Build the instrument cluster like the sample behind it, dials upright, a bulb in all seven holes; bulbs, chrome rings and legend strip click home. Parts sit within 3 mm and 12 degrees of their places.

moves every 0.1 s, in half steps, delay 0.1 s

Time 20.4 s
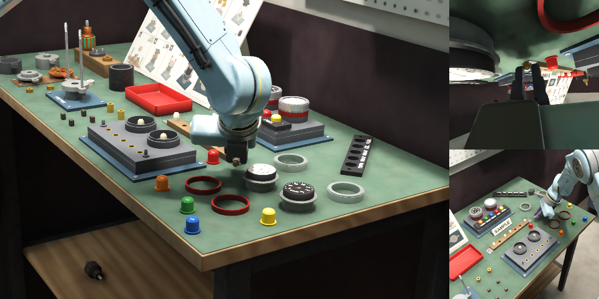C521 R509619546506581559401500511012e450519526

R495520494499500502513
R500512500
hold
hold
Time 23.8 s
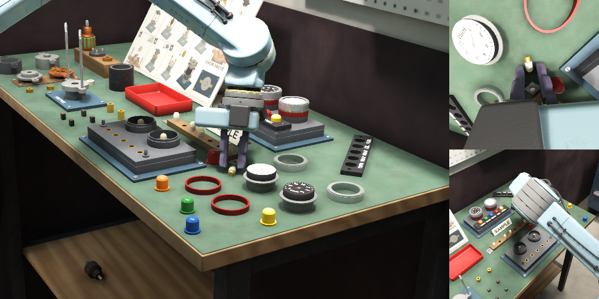C521 R508621543494595470401499517019e440535569

hold
R497502501
hold
hold
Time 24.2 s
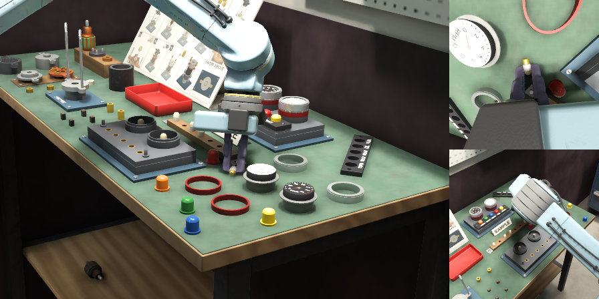C521 R508623543494595470401499517011e440536569

hold
hold
hold
R500484500
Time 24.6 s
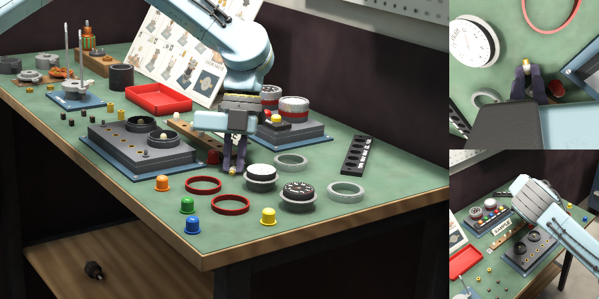C521 R508623543494595470401499517011e440535569

R497468501502500501500
R491458503518502497500
R479456506535504494500e478428456
R457456510553506491500e468402429
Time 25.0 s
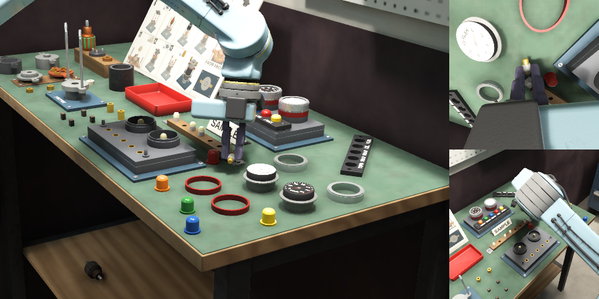C521 R506616544495598479402499518011e438530567

R438460518566506489500e460388406
R426464517571506487500
R422470515572506485500
R423476518567506485500
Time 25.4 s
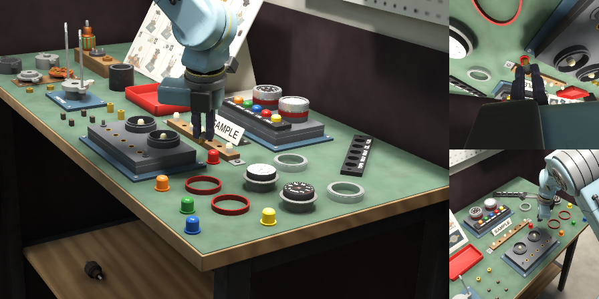C521 R493608547505596526402499522011e430508548

R426480515563506486500
R429488513560504487500
R429492512560504487500e512496441
R435498513557504486500e529512453
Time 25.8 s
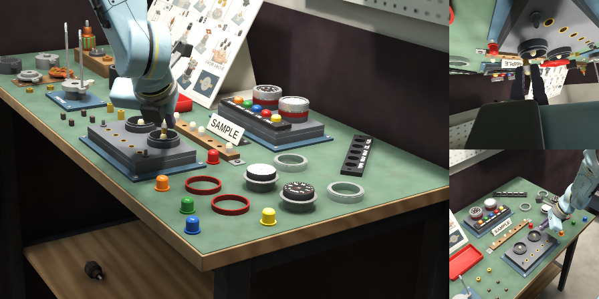C521 R477604550517574565403499526011e426498527

R438510512557506484500e559534451
R446518506555506484500
R465522504546504487500
R484520503530504491500
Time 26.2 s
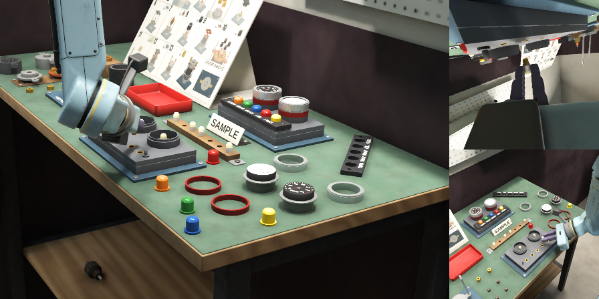C521 R465606552527541587405499530011e437504517

R493514502516502497500
hold
hold
hold
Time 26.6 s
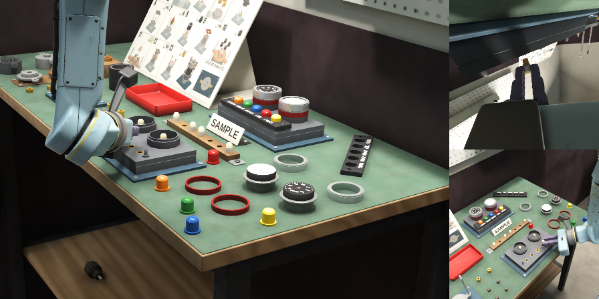C521 R464609553529531591405499531011e446512511

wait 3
R504502501
R506506500
R504514499
R502518501
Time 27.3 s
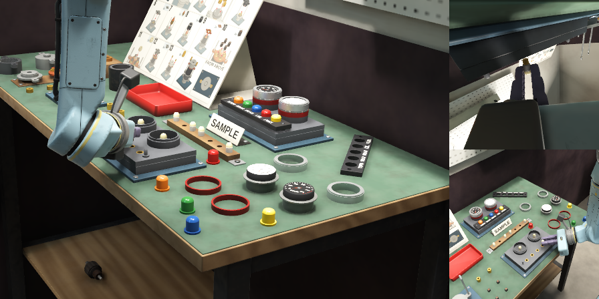C521 R464609553529531591405499531011e446512511

R500518500
R500518500
R500516500
R500514500
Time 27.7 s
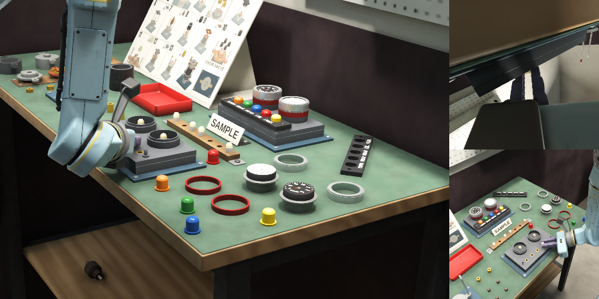C521 R464613553529531591405499531011e450516511

R498518499
R498522499
R498522499496498501500
hold
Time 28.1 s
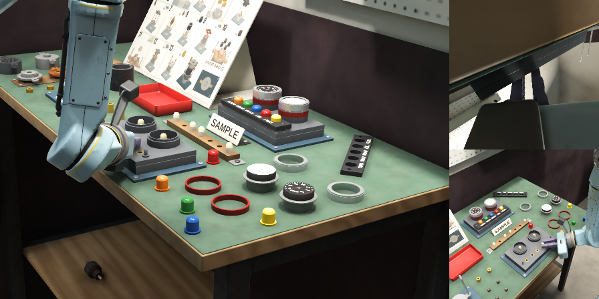C521 R464614553530528591405499531011e451518510

R500514500
R500508500
R500504500
R500500500
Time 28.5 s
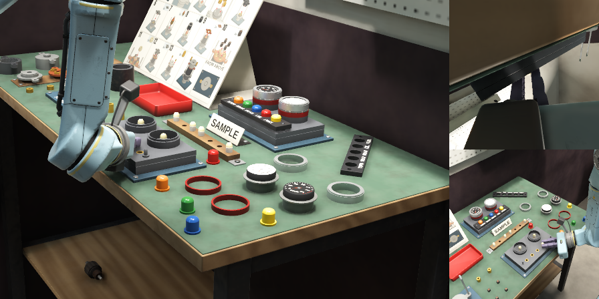C521 R464614553529529591405499530011e451518510

hold
hold
R500500500499500502510
R500500500499500502505
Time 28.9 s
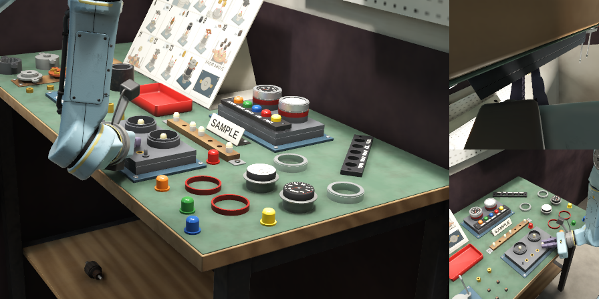C521 R464614553529530591405499530011e450517510

hold
hold
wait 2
R500498500
R502494501
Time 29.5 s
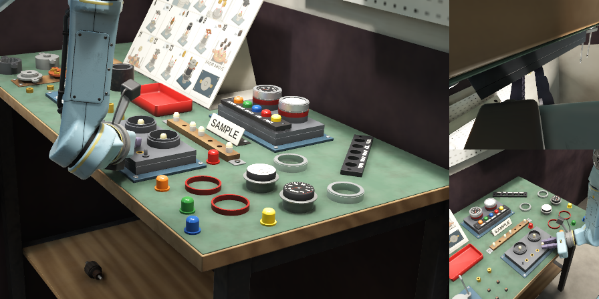C521 R465614553528531591405499530016e450517510

R503484499
R503472499
R510468503489498503504
R529474509470496508500
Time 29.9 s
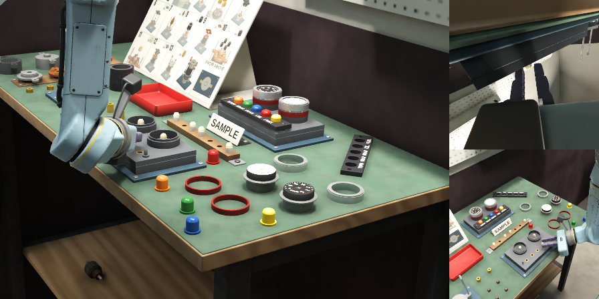C521 R465610552528531591405498530016e447513511

R548484513457494512500
R561492513450494514500
R565498512448494513500
R569500515446494512500
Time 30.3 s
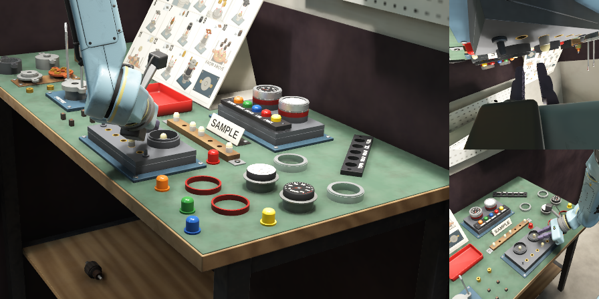C521 R474606555521556580403499526020e434502523

R571504514446494512500
R572508512444492512500
R574510512440492511500
R576512513438492510500
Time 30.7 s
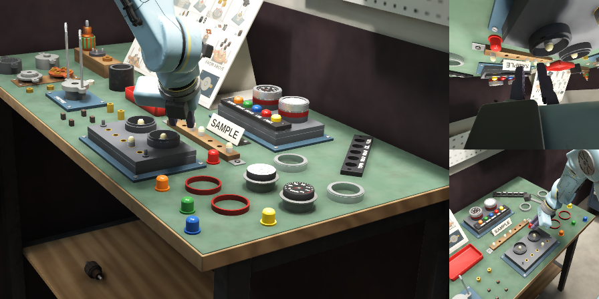C521 R489607557510585552402499521020e430503536

R574518512438494510500
R564524509443494509500
R542526507458496506500
R519522500475498505500
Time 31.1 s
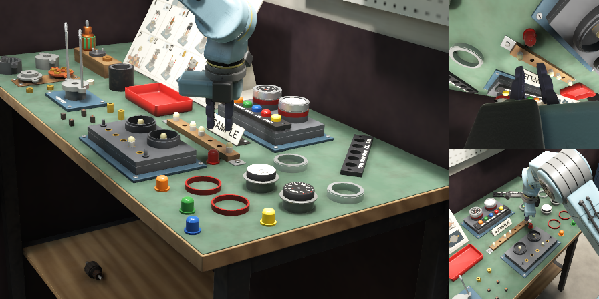C521 R503609560502599516401500516020e434517557

hold
R500506500
hold
hold
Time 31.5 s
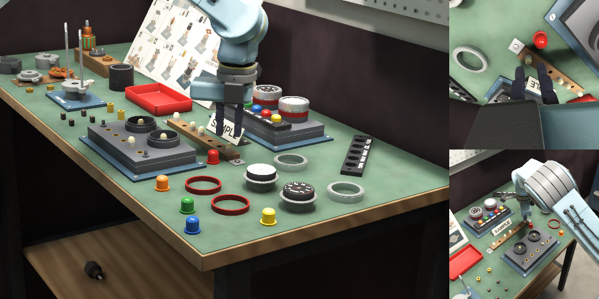C521 R507612560499600501401499514020e436522562

hold
R500508500
R502518501
R501530503
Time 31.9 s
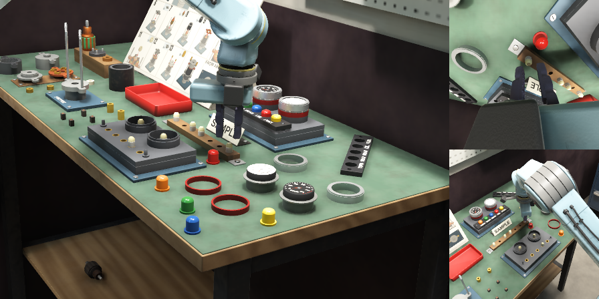C521 R507613560499600501401499514020e436523562

R499534502
R498526499
R498514499498500499481
hold
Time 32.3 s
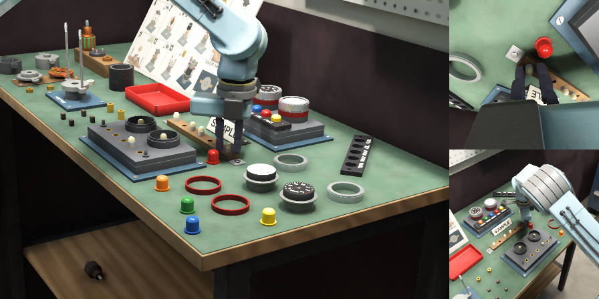C521 R507620560499600501401499514020e438526563

R497502501
R499500497
hold
hold
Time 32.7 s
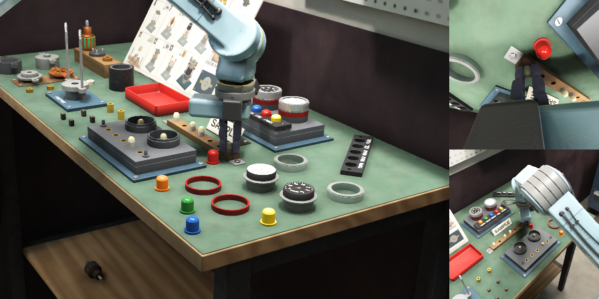C521 R506620561499600500401499514011e438526563

hold
hold
hold
R500482500
R498466499500498500500
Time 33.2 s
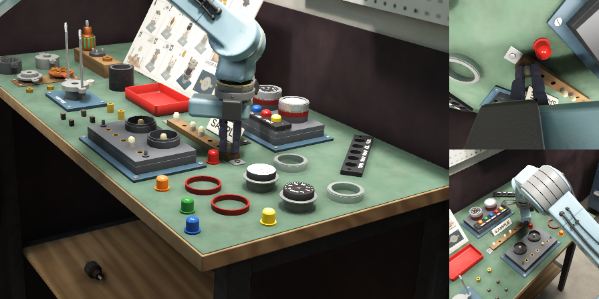C521 R506620561499600500401499514011e438526563

R487458494500490500500
R472460489500480500500
R449460482500470500500
R430464476500464500500
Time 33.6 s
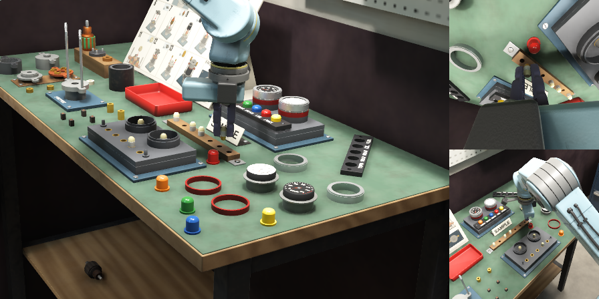C521 R502611559500600500400499504011e434520561

R419470471500462500500
R415478469499462502500
R415488469499462502500
R415496469500462500500
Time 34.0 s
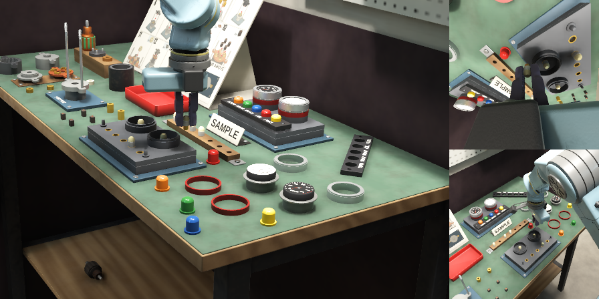C521 R485605553499600500403500475011e422506554

R421510471500464500500
R432524477499466502500
R457530484499474502500
R481526492500484500500
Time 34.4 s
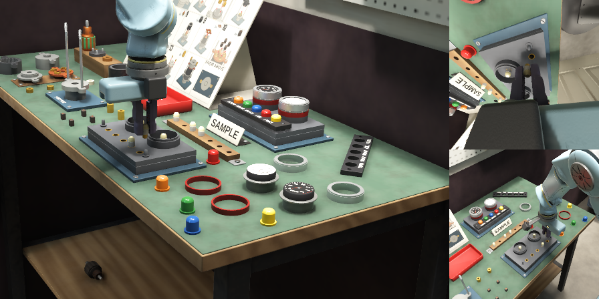C521 R469608547499600500413500451011e414497546

R494518498
hold
hold
hold
hold
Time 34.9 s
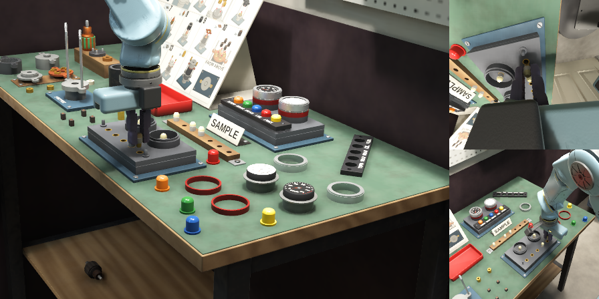C521 R467611547500600500415500447011e416498546

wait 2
R502500501498500499500
R501502503495500496500
R501502503495500494500
R501504503495500494500
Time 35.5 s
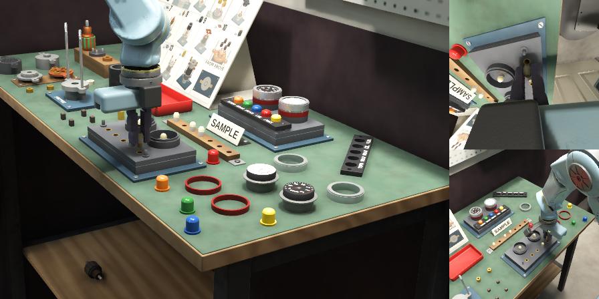C521 R468612547501600499415500447011e415498547

R502508501497500497500
R500514500
R499516497
R498516499
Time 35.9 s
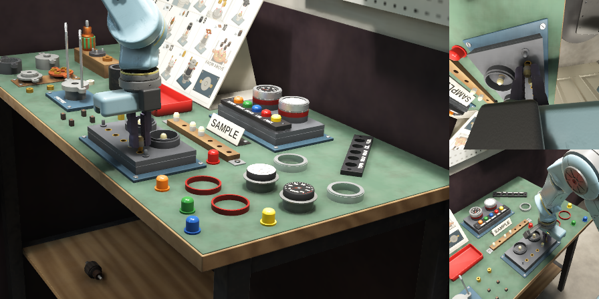C521 R468614547503600496415501447011e415499549

R499518502
R500518500
R500520500
R498526499
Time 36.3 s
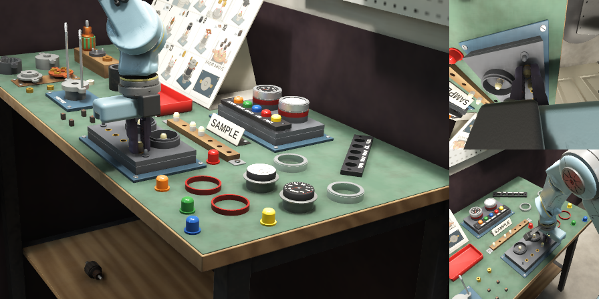C521 R468616547503600496415501447011e417500550

hold
hold
R499518502
R499510502
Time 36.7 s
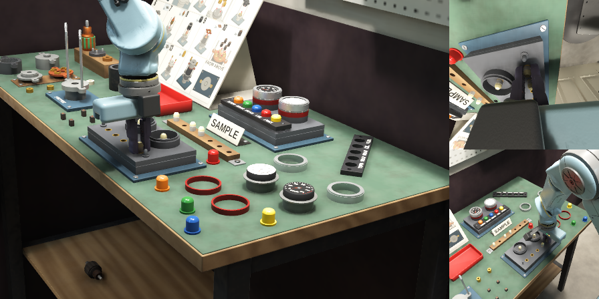C521 R468616547503600496415501447011e417500550

R499504502
R500500500
hold
hold
R499500502500500500510
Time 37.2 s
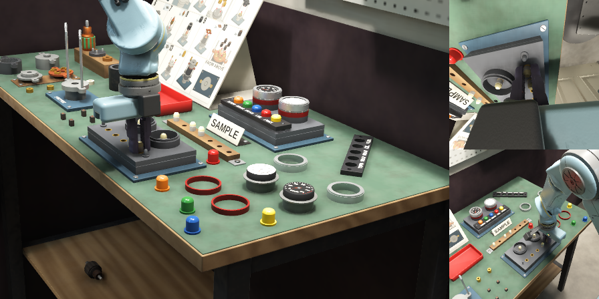C521 R468616547503600496415501447011e417500549

R499500502500500500505
hold
hold
R502498501
R502494501
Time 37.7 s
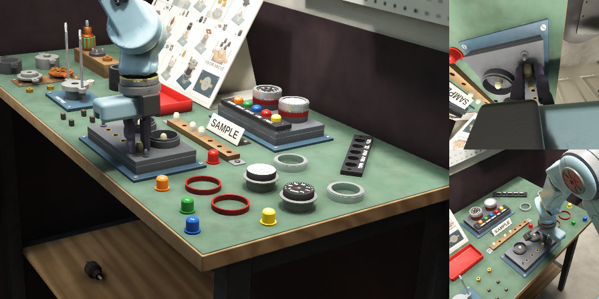C521 R468616547503600496415501447016e417500550

R502484501
R502470501
R499470496
R495484488
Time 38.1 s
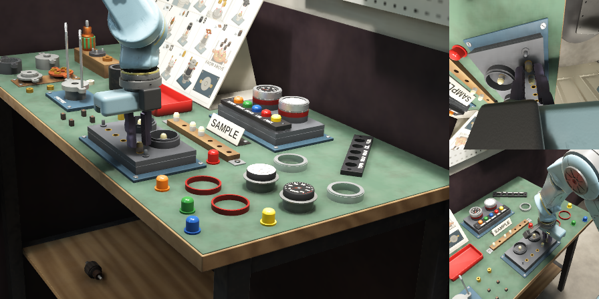C521 R468612547503600496415501447016e414498549

R495498488
R498500493
hold
hold
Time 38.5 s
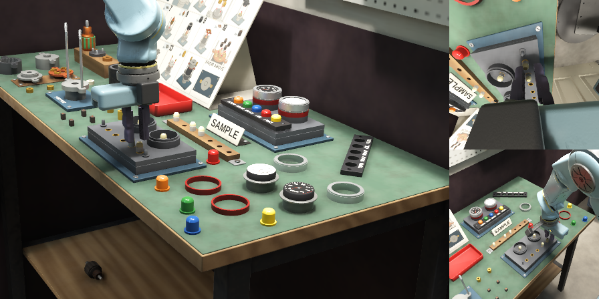C521 R467610545503600496415501447016e413497547

R500502500500500500484
hold
hold
hold
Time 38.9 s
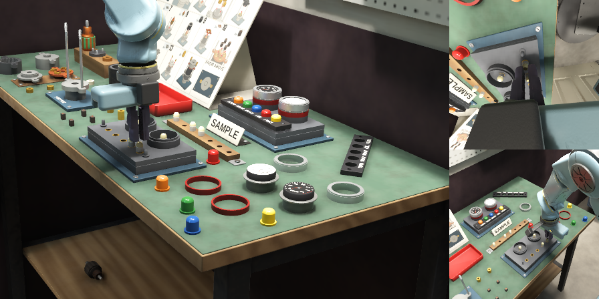C521 R467610545503600496415501447001e413497547

hold
hold
R500508500
R498522499
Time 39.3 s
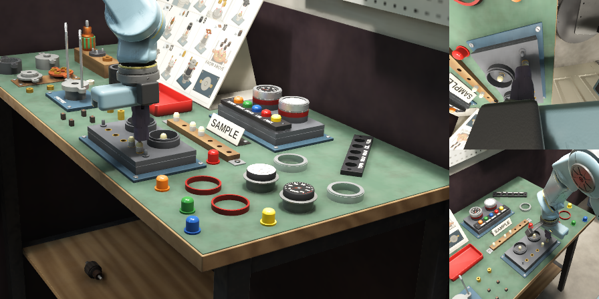C521 R467610545503600497415501447000e413497547

R498528499
R498532499
R498536499
hold
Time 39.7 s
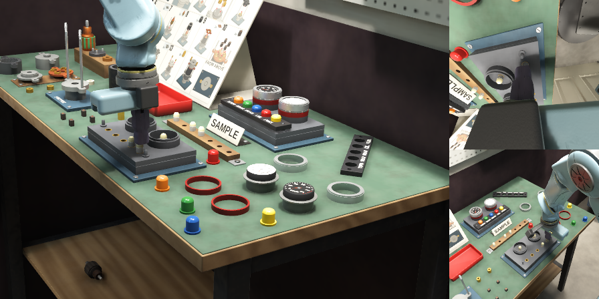C521 R467612545504600497415502447000e415498547

R498530499
R498520499
R498508499
R500496500
R500492500
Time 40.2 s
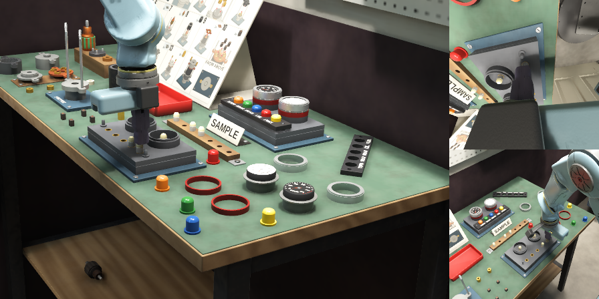C521 R467612545504600497415501447000e414498547

R500492500
hold
hold
hold
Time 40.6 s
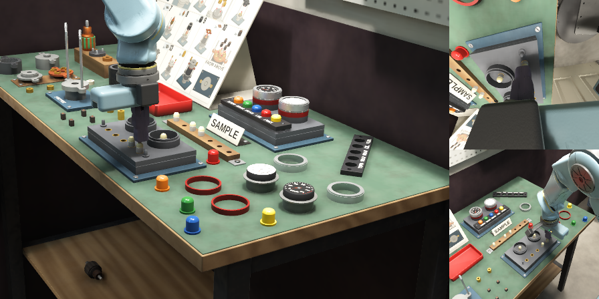C521 R467610545503600496415501447000e413497547

R500492500
R503482503500500500519
R518476524
R535478551501500503500
R551486572
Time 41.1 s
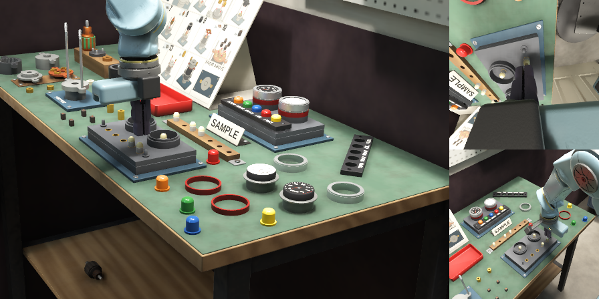C521 R468608546503600497415501447002e412496547

R561496586503500503500
R564506591
R566512592504500501500
R561520586504500501500
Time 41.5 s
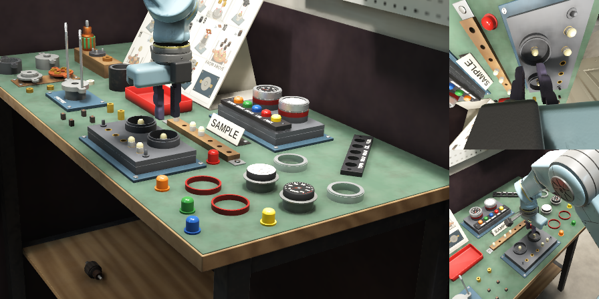C521 R481606564501600498415500447019e418504556

R557528580504500501500
R540530554
R523526528502500501500
R510516509
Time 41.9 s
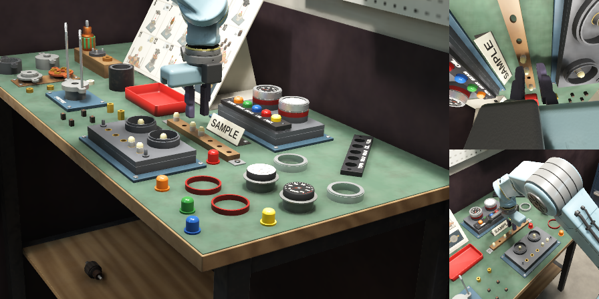C521 R492611581500600500415500447019e426516565

R503506503
hold
hold
hold
